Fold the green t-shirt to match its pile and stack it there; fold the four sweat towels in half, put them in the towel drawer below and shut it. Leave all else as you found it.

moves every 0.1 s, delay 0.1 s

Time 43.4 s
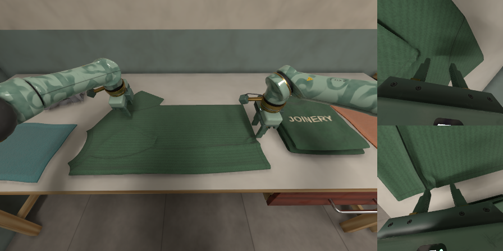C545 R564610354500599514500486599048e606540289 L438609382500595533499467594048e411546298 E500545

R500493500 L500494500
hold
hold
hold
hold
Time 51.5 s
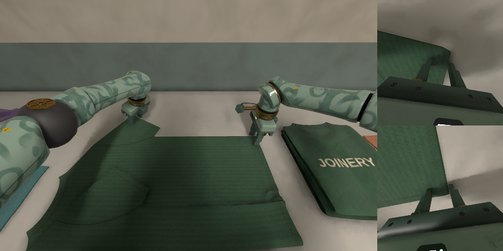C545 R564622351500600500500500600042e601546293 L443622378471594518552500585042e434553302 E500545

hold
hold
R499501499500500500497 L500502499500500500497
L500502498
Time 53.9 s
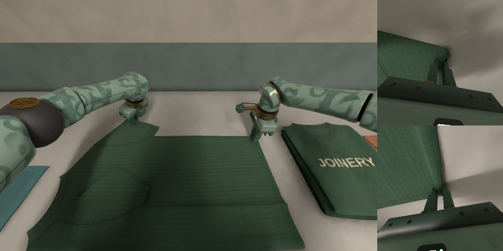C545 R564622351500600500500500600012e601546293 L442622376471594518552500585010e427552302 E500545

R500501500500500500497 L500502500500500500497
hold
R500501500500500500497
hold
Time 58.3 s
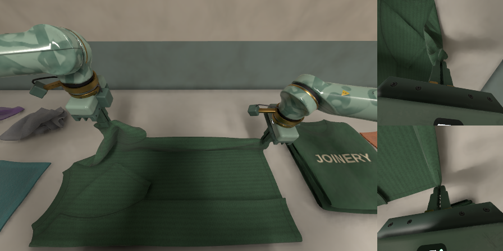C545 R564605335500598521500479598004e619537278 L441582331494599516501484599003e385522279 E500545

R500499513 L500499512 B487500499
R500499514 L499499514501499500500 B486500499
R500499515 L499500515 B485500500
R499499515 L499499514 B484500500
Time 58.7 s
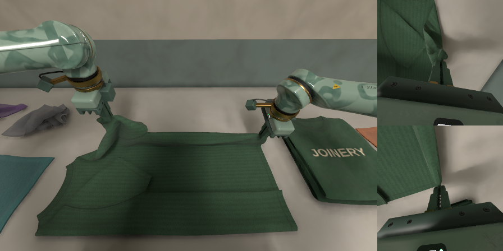C545 R564605342500598520500480598004e616537282 L441582338494599516500484599003e388523282 E500545

R499499515 L499499514 B484500499
R499499516 L499499515 B484500499
R500500516 L499499516 B484500499
R499500516 L499500515 B484500500
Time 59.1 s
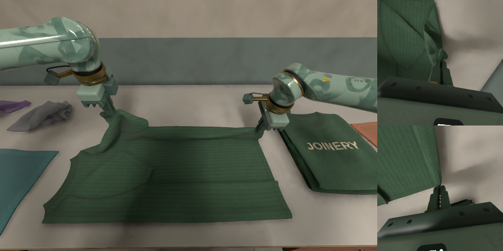C545 R563604349500598520500480598004e612538285 L441581345494599516500484599003e391524285 E500545

R499499515 L499499514 B484500500
R499499515 L499499515 B485500499
R500499514501499500500 L500499514 B486500499
R500500513 L500500513 B486500499
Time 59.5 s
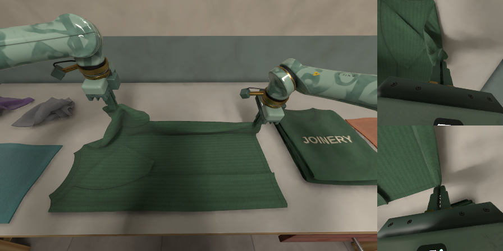C545 R563604356500598521500479598004e608538289 L441581352494599516500484599003e394525288 E500545

R500500512 L499500511 B487500500
R499499511 L499499510 B489500500
R499499510 L499499510 B490500500
R499499509 L500500509 B491500499
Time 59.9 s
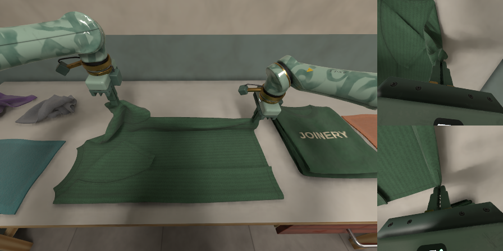C545 R563605361499598521499479598004e604539291 L441582357494599516500484599003e398526291 E500545

R500499506 L500499506 B493500499
R500499504 L500498504 B495500500
R500500503 L499499503 B496500500
R500500502
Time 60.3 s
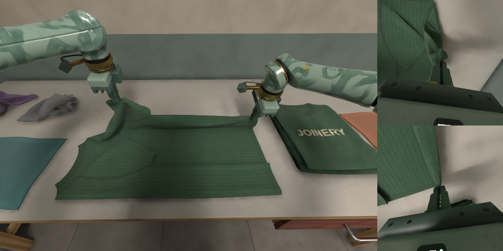C545 R563605364499598521499479598004e602539292 L440581359494598516500484599003e400526292 E500545

hold
hold
L500500500
hold
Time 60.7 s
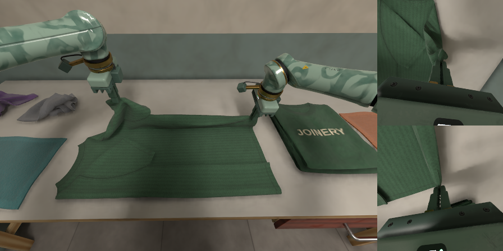C545 R563605364499598521499479598004e602539292 L440581359494598516500484599003e400526291 E500545

hold
R500500496502500500500 L500501491501498500500
R500502492503500500500 L500504482502495499500
R500503488505500500500 L501507473503492498500
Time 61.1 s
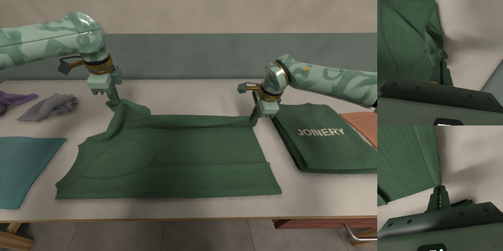C545 R563605363500597523499477597004e603539292 L440582357494598517498482598003e399526290 E500545

R500504486506500500500 L501510468503491498500
R500505485506500500500 L500512466503490498500
R500505486506500500500 L500514467503490498500
R500505487506500500500 L500515469503490499500
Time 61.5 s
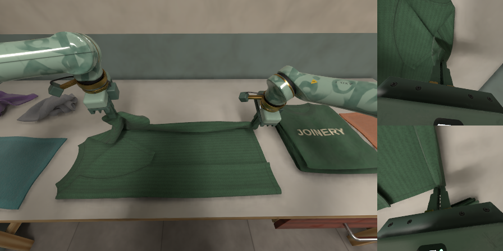C545 R563607357500595531499469595004e609540287 L440587344494597522484477596003e390526284 E500545

R500506488506500500500 L500516471503490499500
R501507489505500500500 L501518472503491498500
R500508489504500500500 L501519473503492498500
R500508489504500500500 L500521474504492498500
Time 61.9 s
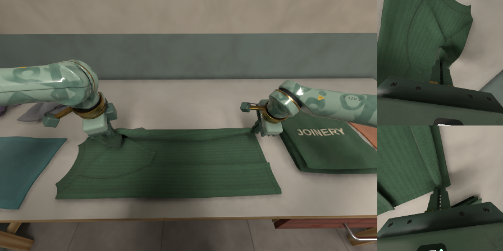C545 R563610353499592539499461592004e614542283 L441594331493596527470472591003e383529279 E500545

R500508490504500500500 L500523475504492498500
R501509490504500500500 L500525476504493497500
R500509490504500500500 L500526477504493498500
R500509491504500500500 L500528478504493498500
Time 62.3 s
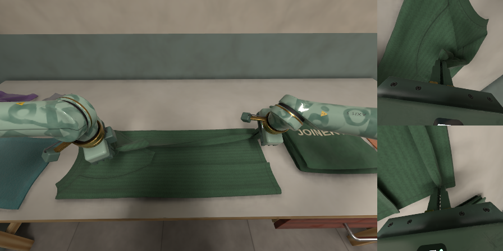C545 R563614349499590544499456590004e617545280 L441604322494595531460469586003e379534275 E500545

R500510493504500500500 L500528480504493498500
R500508494504500500500 L500523484503494498500
R500505495 L500516489502496499500
R500502498501500500500 L500508495
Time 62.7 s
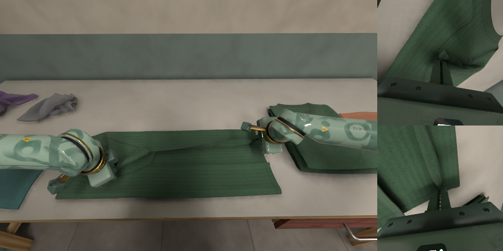C545 R563618346499587549499451587004e619548278 L441615314493593536451465580003e378541273 E500545

hold
L500500499
hold
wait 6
R500497501499500500500 L500491503499501500500e501492501
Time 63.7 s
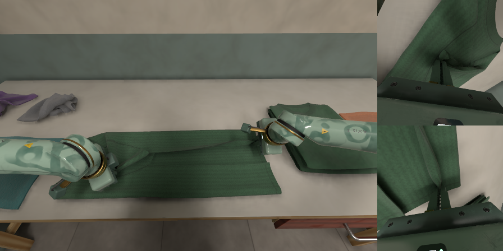C545 R563618345499587550499450587004e619548277 L441617312493593537449465579003e378542274 E500545

R500494502498500500500 L500482507498503501500e500485501
R500491504497500500500 L500474511497505501500
R500489506496500500500 L500469514496507502500
R500489507496500500500 L500467517496508502500
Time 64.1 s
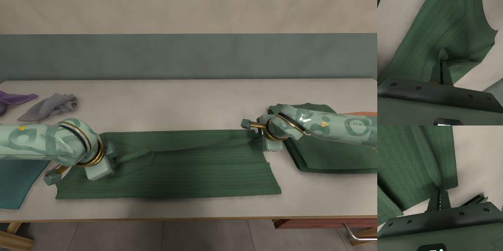C545 R563616346499588548499452588004e618547278 L441611315494594534453467582003e378537274 E500545

R500489508496500500500 L500468519496508502500
R500490508496500500500 L500470521496507502500
R500490508496500500500 L500472521496507503500
R500491509495500500500 L500474522496508503500
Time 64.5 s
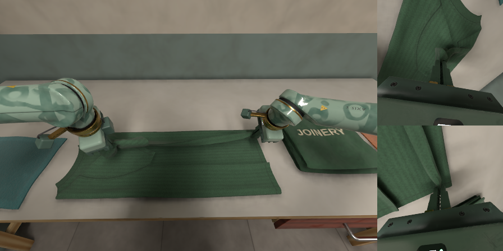C545 R563611350500591541499459591004e616544281 L441596325494596528466471590003e380530275 E500545

R500491509495500500500 L500475523497508502500
R500491510495500500500 L500475526497509501500
R499491511495500500500 L500475528498509501500
R499492512495500500500 L500477530498509501500
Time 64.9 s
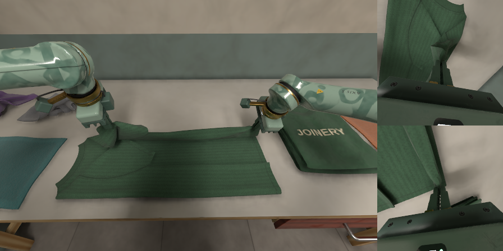C545 R563608355500594534499466594004e613541284 L441585336494597523479476595003e384525279 E500545

R500492513495500500500 L500479531499510501500
R500494513495500500500 L500484532499510501500
R500496513495500500500 L500490532499509501500
R500498513495500500500 L499495534500510503500
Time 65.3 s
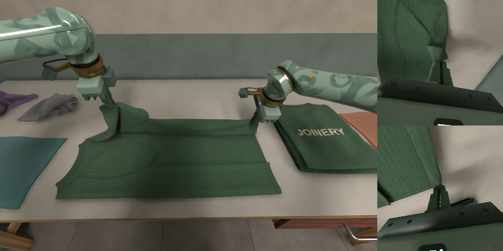C545 R563605360499596527499473596004e607540289 L441577348496598521491478597003e391523284 E500545

R500499513496500500500 L499498535502510505500
R500499513497500499500 L499500535502510506500e525502516
R500499512497500499500 L500501535502510505500
R500499509 L500500529503508504500
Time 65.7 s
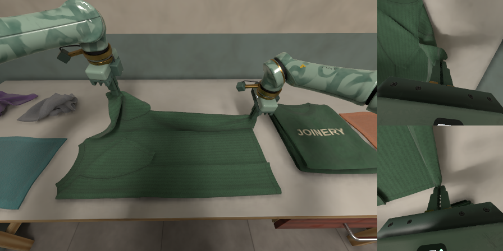C545 R563605367500598520499480598004e600539293 L441576365493597522509479597003e401525292 E500545

R500500507499500500500 L499501520503506504500
L499500509
hold
R500499499500500500500 L500499500
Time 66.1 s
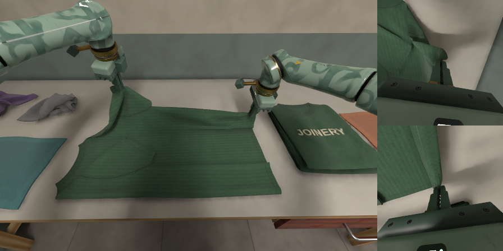C545 R563605369500598518499482598004e596540296 L441577372491596525517477596003e408526296 E500545

hold
hold
hold
hold
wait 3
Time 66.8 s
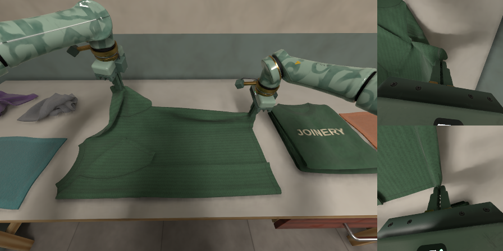C545 R563605369500598518499482598004e596540296 L441577373491596525517477596003e408527296 E500545

R500500501 L500500502499504503500
R500500502 L500502506499508506500
R500501503 L501504510500511509500
R500501503 L501505513501513512500
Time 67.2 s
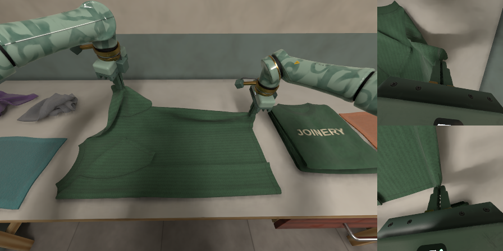C545 R563605370500598518499482598004e595540296 L441578375487596525526479594003e411527297 E500545

R500501503 L500505514501513513500
R500501503 L500504514500514513500
R500501504 L500504514500514513500
R500501504 L500504514501514513500
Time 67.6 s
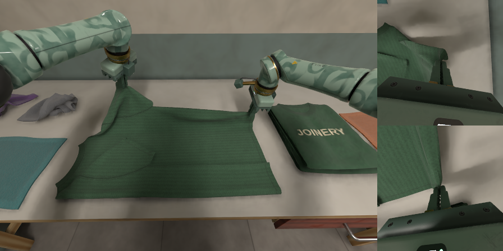C545 R563606371500598518499482598004e593541297 L441580381474592528548487587003e419529300 E500545

R500501503 L500504515501514513500
R500501503 L501504514500514513500
R500501503 L501503511500511510500
L501501507501507507500
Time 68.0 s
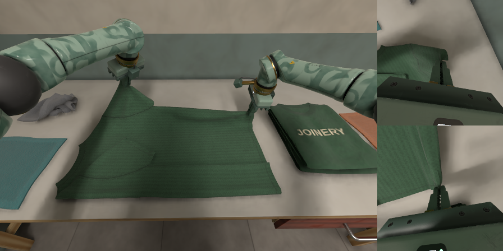C545 R563607373500598518499482598004e591541298 L441582387465587534565496576003e428533302 E500545

L500500503501504503500
hold
hold
hold
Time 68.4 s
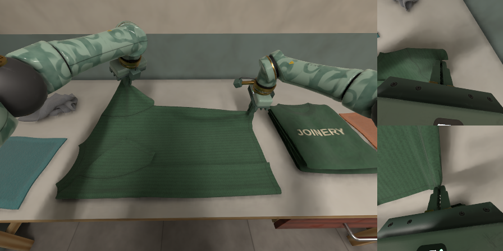C545 R563607374500598518499482598004e591541298 L442583389462585538570500571003e430534303 E500545

R500498497 L500496491499499501500
R500496493501500500500 L499492482498498501500
R500495490502500500500 L499490474498496500500e479485494
R500495488502500500500 L499489468497495500500
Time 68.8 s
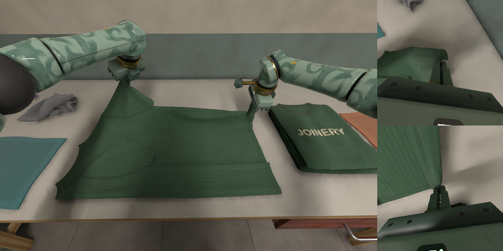C545 R563606372500598518499482598004e593541297 L442581385461585536569501572003e426532302 E500545

R500496487502500500500 L499490465497495500500
R500496487502500500500 L499492465496495500500
R500497488502500500500 L499494465496495500500
R500498488502500500500 L499496465496495500500
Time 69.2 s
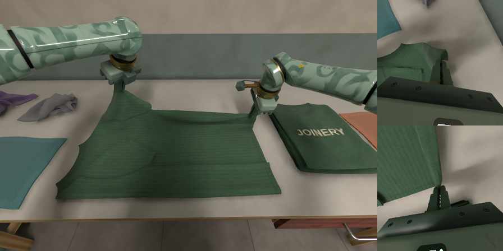C545 R563605367500598522499478598004e599539294 L441577371459586531564503577003e416525299 E500545

R501499488502500500500 L499498466497495500500
R501500488503500500500 L500500466499495499500
R500501488504500500500 L500503465500496498500
R499502488504500500500 L500507465501496498500
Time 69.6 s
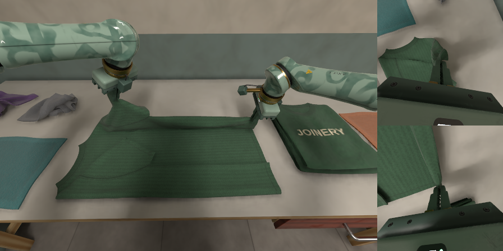C545 R563605362500596527499474596004e605539290 L441577355457587526558504581003e409520295 E500545

R500504489504500500500 L500510465501496497500
R501505489504500500500 L500512466501496497500
R500505489504500501500 L500514467501496497500
R500506489504500501500 L500515469502496497500
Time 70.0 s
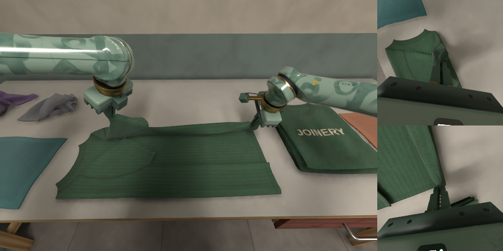C545 R563607357500595533499467595004e610540287 L440582340459587526554500584003e401519290 E500545

R500506490504500500500 L500516471502495497500
R500506490504500500500 L500516474502495497500
R500506490504500500500 L500518476502494495500
R501507490504500500500 L500520477503492494500
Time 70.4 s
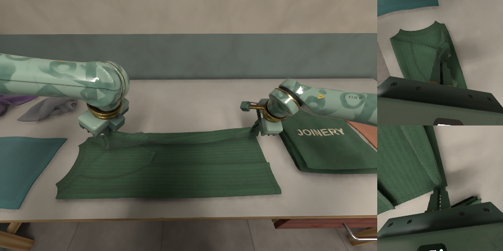C545 R563610353499592539499461592004e614542283 L440589329462588527548494587003e396520287 E500545

R500507490504500500500 L500523479503491493500
R500508491504500500500 L500526480503492493500
R500508491504500500500 L500528481503492493500
R501508491504500500500 L500530483503492493500
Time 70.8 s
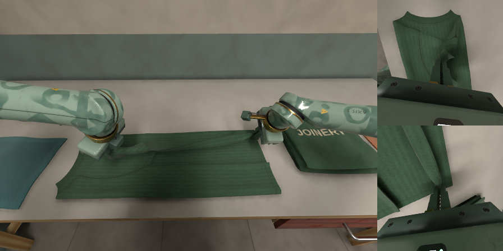C545 R563613349499590544499456590004e617544280 L440600320468591527536485592003e392525285 E500545

R501509491504500500500 L500532484503491494500
R500510492503500500500 L500532486504492494500
R500508494503500500500 L500526490503494495500
R499505495 L500518493502496496500
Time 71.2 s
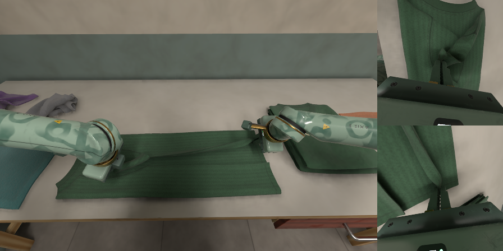C545 R563617345499587549499451587004e619547278 L440613313474592528523477595003e388534284 E500545

R500502498501500500500 L500509497
R500501499
L500500500500499500500
hold
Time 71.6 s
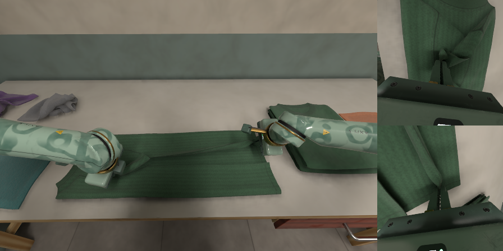C545 R563618344499587550499450587004e619548277 L440617312476593529520476595003e388537284 E500545

hold
R500499497497500500540 L500499498499499497540
R500499495494500500500 L501499497499497495540
R500498494493500500500e497492505 L501499496499497494533
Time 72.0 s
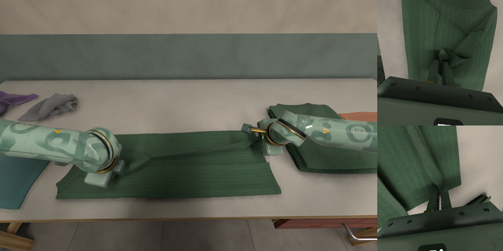C545 R563618344499588547499453588022e619548277 L440617312478594527517476596027e387537283 E500545

R500498494492500500500 L502499496499497494500e494498494
R500499494492500500500 L502499496499497494500
R500499494493500500500 L502499497499497495500
R500499495495500500500 L501499498499498497500
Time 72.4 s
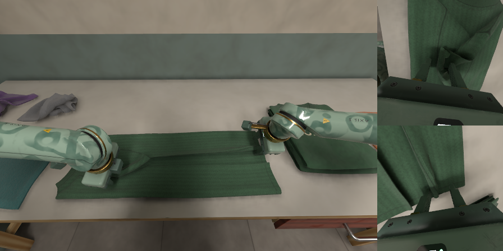C545 R563618341499593537499463593044e618545279 L441617310485596525511476597044e384537280 E500545

L500499499
R500499500
hold
hold
R500500498497500499500 L500500499498499498500
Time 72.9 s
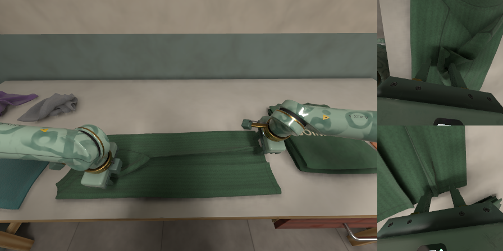C545 R563618341499594534499466594044e618544279 L441616310486596524509477597044e383537279 E500545

R500500497494500499500 L500500498496498496500
R500500496490500500500 L500500495494497494500
R500500494487500500500 L500500492492496492500
R500500492486500500500 L501500490492496492500
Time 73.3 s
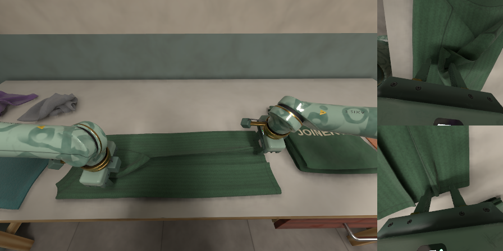C545 R563618339500597526499474597044e616543281 L441617309490598518506482598044e381537277 E500545

R500500491486500500500 L501500489492496493500
R500500488489500500500 L500500486493498495500
R500499484494501500500 L500499483495499498500
R500498480496501500500 L501499481496500500500
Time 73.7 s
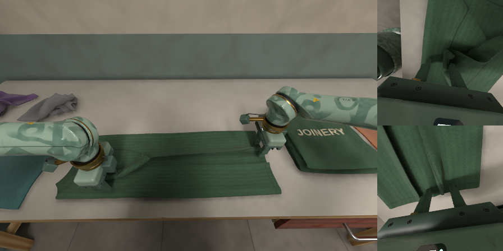C545 R563618335500600506498494600044e613542284 L441617304500600506499494600044e378538273 E500545

R500499479497500500500 L501499481496500500500
R501499482497500500500 L500499485
R502497486498501500500 L499497490498501500500
R502494489499502500500 L499495494499502500500
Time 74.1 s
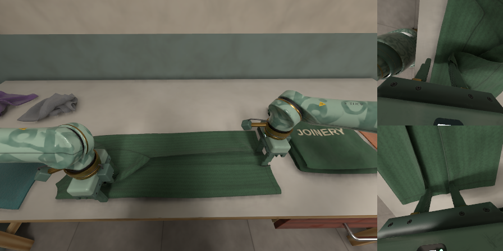C545 R563618327500600501499499600044e615541282 L441617297500600501499499600044e376538272 E500545

R502492491500502500500 L499492495500502500500
R503489492500502500500 L499489496500502500500
R503486492499502500500 L499487497500503500500
R503482493499502500500 L498484497500503500500
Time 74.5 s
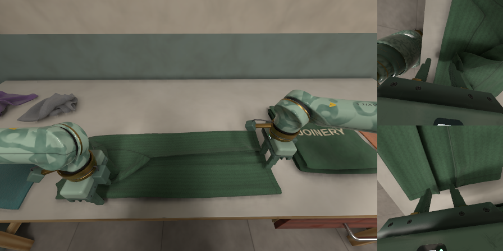C545 R564615324500600501502499600044e618540279 L441614295500600500502500600044e375537270 E500545

R504480494500502500500 L497482497500502500500
R504478495500502500500 L496480498500502500500
R504477496500503500500 L496479499500502500500
R503481497 L497482500500502500500
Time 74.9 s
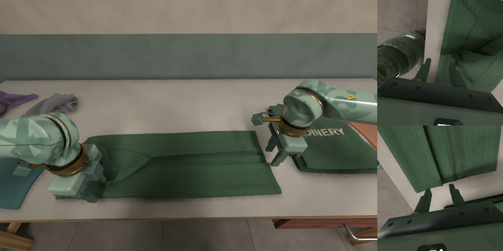C545 R566606321500600500505500600044e621536276 L440606294500600501506499600044e373533267 E500545

R502486498 L498487500
R501492499 L498493500
hold
L500499499
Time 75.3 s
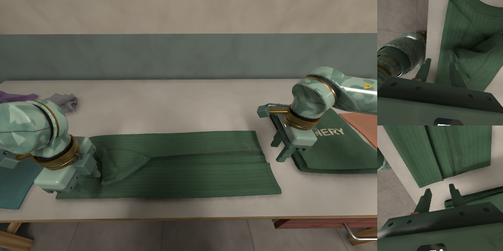C545 R567600320500600500507500600044e622534274 L438600294500600501508499600044e372531265 E500545

R500500500500501500500
hold
hold
hold
B501494500
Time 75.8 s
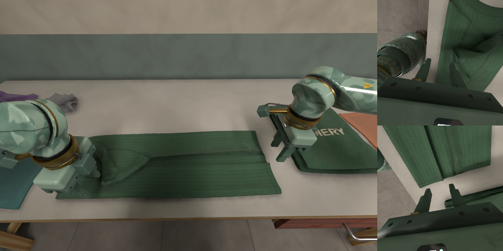C545 R567600320500600500508500600044e622534274 L438600294500600501508499600044e372531265 E500545

B504481501
B506467501
B508456501
R503500500 B510447502
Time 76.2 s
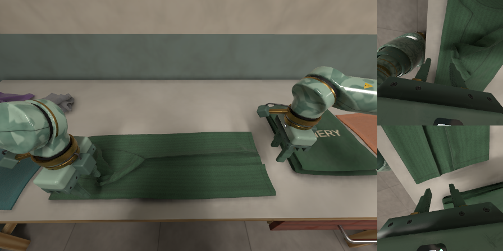C545 R567600320500600500508500600044e623534274 L439600294500600501508499600044e373531265 E500545

B512442503
B512442502
B511445502
B509450502
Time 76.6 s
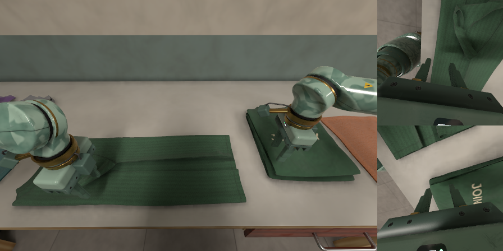C545 R567600320500600500508500600044e622534274 L438600294500600501508500600044e372531265 E500545

B507460501
B505473501
B503487500
hold
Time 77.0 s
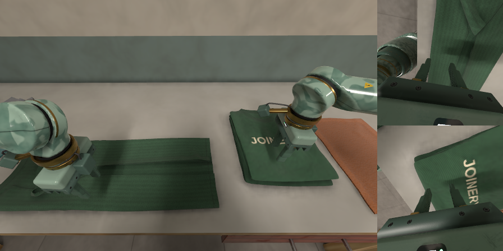C545 R567600320499600500508500600044e621534274 L438600294499600501507500600044e371531265 E500545

hold
hold
hold
hold
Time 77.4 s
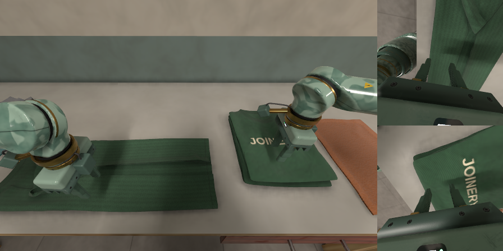C545 R567600320500600500508500600044e622534274 L438600294500600501508499600044e373531265 E500545

hold
R494499495500504500500 L505500506500504500500
R489500491500509500500 L511499513500509500500
R483500487500513500500 L517499520500513500500
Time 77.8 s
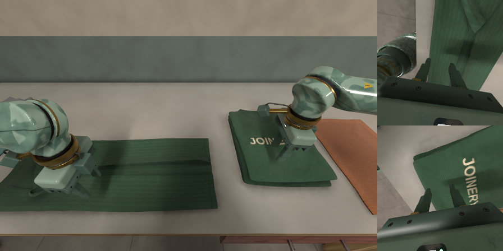C545 R566600319500600500510500599044e622534274 L439600295500600501510499600044e373531266 E500545

R479500484500516500500 L521500524500516500500
R478500483500517500500 L524500525501518500500
R478500484500518500500 L526500525501518499500
R478500484500518500500 L526499525500518499500
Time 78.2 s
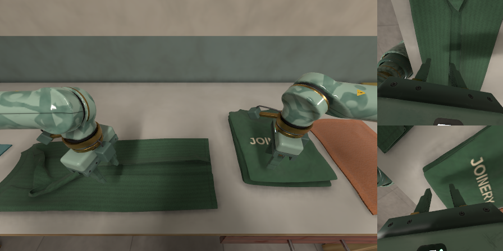C545 R557600313500600501532499595044e620535277 L448600304499600500533500595044e382530277 E500545

R477500485500518500500 L527500525500518500500
R478500486500518500500 L528500524501518500500
R479501486499518500500 L529500523501517500500
R479501487499517500500 L530500523501517499500
